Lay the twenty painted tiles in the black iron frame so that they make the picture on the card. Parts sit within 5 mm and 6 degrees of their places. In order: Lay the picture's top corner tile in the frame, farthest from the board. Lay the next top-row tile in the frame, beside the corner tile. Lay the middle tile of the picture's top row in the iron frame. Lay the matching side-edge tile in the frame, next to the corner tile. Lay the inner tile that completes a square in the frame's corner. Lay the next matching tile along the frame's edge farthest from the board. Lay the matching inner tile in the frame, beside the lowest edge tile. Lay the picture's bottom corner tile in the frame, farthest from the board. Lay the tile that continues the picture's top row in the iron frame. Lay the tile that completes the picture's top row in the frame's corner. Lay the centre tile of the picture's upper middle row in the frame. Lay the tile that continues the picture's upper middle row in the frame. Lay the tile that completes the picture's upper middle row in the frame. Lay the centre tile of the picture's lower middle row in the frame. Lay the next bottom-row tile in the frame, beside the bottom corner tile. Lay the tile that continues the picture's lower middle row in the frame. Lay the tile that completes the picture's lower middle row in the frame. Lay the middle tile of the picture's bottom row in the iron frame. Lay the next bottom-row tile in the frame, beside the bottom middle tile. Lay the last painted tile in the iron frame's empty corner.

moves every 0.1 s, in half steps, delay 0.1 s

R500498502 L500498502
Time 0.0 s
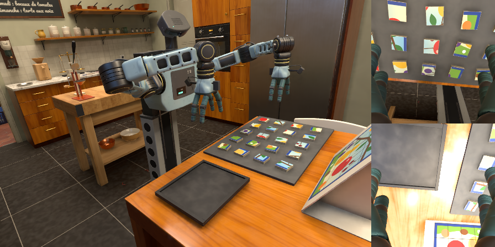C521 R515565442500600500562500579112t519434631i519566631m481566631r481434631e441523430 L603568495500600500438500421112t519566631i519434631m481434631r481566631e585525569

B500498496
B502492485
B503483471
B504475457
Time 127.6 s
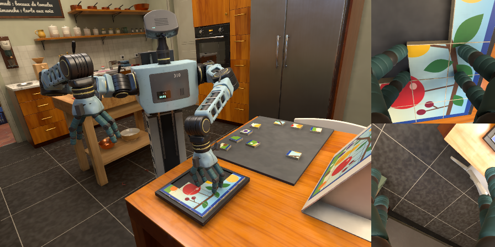C521 R424565406500600500600500493112t519434631i519566631m481566631r481434631e372527460 L511620410511599489571485431055t519535631i519464631m481463631r481535631e539544481

L498470510t500502500m500500499r500502500e504476501
L498458512i500499500
L505456517t500501500m500499500
L525466534
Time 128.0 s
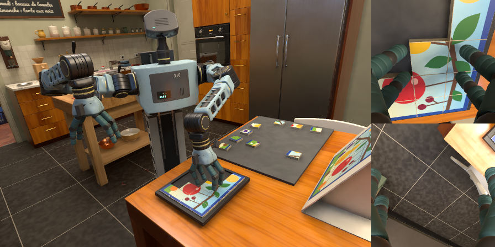C521 R424565406500600501600500493112t519434631i519566631m481566631r481434631e372527460 L510617410511599489571484431057t519537631i519463631m481464630r481537631e541541481

L546478556502500502500
L572488582
L593494604503498505500
L604496620
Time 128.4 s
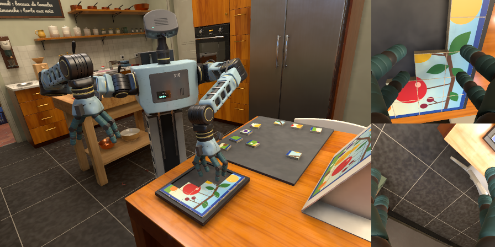C521 R424565406500600501600500493112t519434631i519566631m481566631r481434631e372527460 L516613417511599489571484431058t519537631i519463631m481463631r481537631e551535484

L611498629505498505500
L611498631
L613500631508498503500e609476604
L611500631
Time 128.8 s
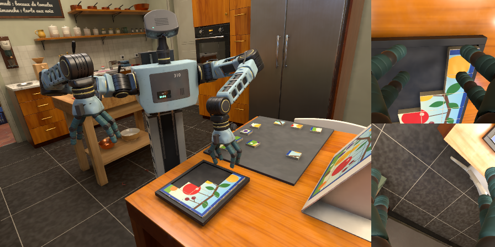C521 R424565406500600501600500493112t519434631i519566631m481566631r481434631e371527460 L532612436509599489572486432058t519537631i519463631m481463631r481537631e572528497

L611500631506498503500e597504629
L611500631506498503500e592524644
L611502629506498503500e586550660
L611502629506498503500e570562671
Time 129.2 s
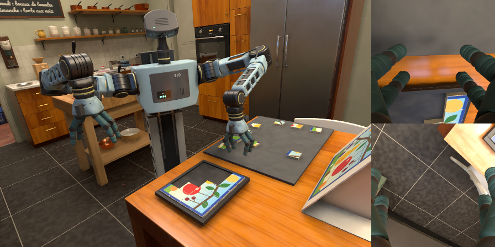C521 R424565406500600501600500493112t519434631i519566631m481566631r481434631e371527460 L550612456507599491573489432058t519537631i519463631m481463631r481537631e588527518

L613502629506498503500e549570678
L613502629
L613500629506498501500
L613500629506498501500
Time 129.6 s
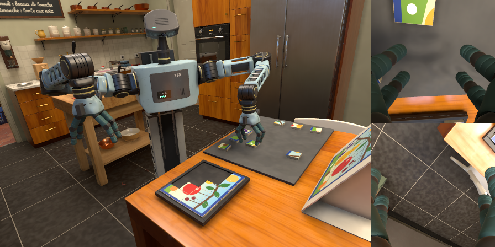C521 R424565406500600501600500493112t519434631i519566631m481566631r481434631e372527460 L567612476505600493573492433059t519537631i519463631m481463631r481537631e598537546

L611500631506498501500
L613502631506498501500
L611502631506498501500e433562639
L613502631506498501500
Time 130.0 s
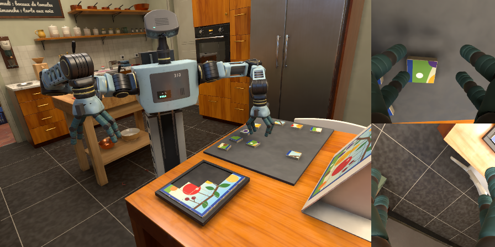C521 R424565406500600501600500493112t519434631i519566631m481566631r481434631e372527459 L585612496503600494574494433059t519537631i519463631m481463631r481537631e593548574

L611502631506498501500
L611502631506498503500
L613502631e441524564
L613502631506498501500e449520551
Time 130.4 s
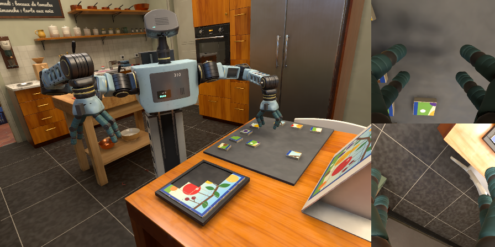C521 R424565406500600501600500493112t519434631i519566631m481566631r481434631e372527459 L602612516502600496575496434059t519537631i519463631m481463631r481537631e581555592

L611502631506498501500e462512536
L597508617506498501500e474504524
L581514600e486498514
L559514572504498501500e493498507
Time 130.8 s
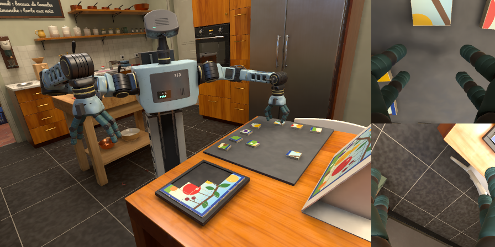C521 R424565406500600500600500493112t519434631i519566631m481566631r481434631e372527459 L619613535500600498575498434059t519537631i519463631m481463631r481537631e575558599

L540512551e497496504
L524506530
hold
hold
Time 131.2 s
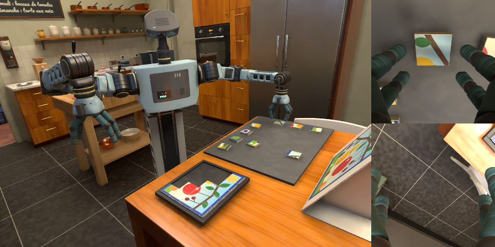C521 R424565406500600500600500493112t519434631i519566631m481566631r481434631e372527459 L627615545499600499576500435059t519537631i519463631m481463631r481537631e574557600

hold
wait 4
L496498501
hold
hold
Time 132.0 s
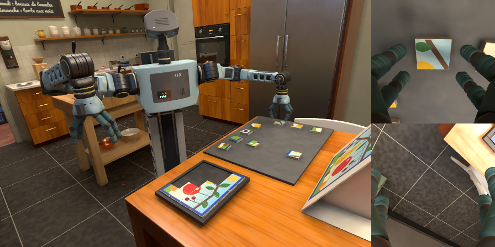C521 R424565406500600500600500493112t519434631i519566631m481566631r481434631e372527459 L628615545500600499576500435059t519537631i519463631m481463631r481537631e574557600

hold
hold
L498520500
L498538500i500501500m500501500r500499500
L498546500502500500500t500496500i500506500m500506500r500494500e503506496
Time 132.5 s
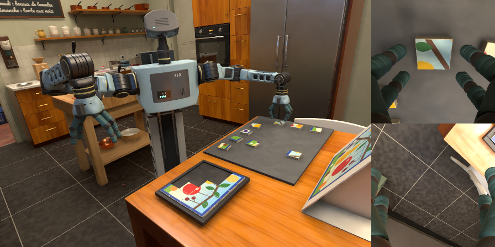C521 R424565406500600500600500493112t519434631i519566631m481566631r481434631e372527459 L627616545500600499576500435059t519537631i519463631m481463631r481537631e573557600

L500540500t500495500i500505500m500505500r500495500
L500526500t500495500i500505500m500505500r500495500
L498514500t500495500i500504500m500505500r500496500
Lt500498500i500504500r500496500
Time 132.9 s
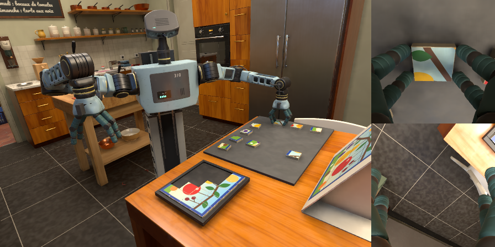C521 R424565406500600500600500493112t519434631i519566631m481566631r481434631e372527459 L627622545499600500576501435049t519533631i519468631m481467631r481532631e574558599

L498502502t500495500i500509499m500509499r500491499
Lt500492498i500514497m500514497r500486497
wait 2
L498486502m500512498
L498468500i500512498
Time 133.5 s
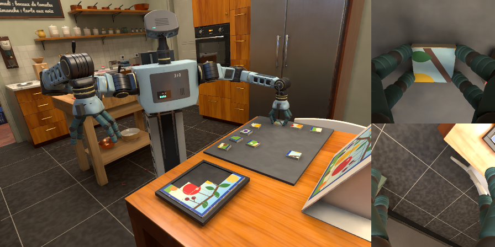C521 R424565406500600500600500493112t519434631i519566631m481566631r481434631e372527459 L627623545499600500576501435045t519531630i519470631m481470631r481531631e574558599

L496452497
L491442493e498500502
L474450476
L453464452
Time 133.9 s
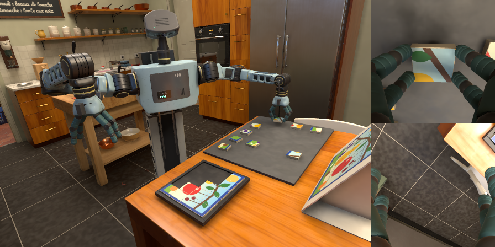C521 R424565406500600500600500493112t519434631i519566631m481566631r481434631e372527459 L627616544500600500576500435045t519531630i519470631m481470631r481530631e574557599

L427480424500502500500
L408490402e524496479
L394494388e533496469
L387496383498502500500e544492454
